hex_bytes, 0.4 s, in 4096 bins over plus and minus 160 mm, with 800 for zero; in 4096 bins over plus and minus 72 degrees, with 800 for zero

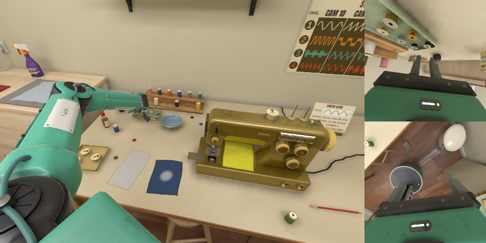R 540 345 -48, 0 100 0, 81 0 -59, 110. L -294 608 869, -42 65 64, -84 -1 -54, 24. Base. Head 36 39. Camera 663, 0 63 78, 100 0 0

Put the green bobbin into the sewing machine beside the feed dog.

8008008008008008000007F580680F800800800C8D800800800800800
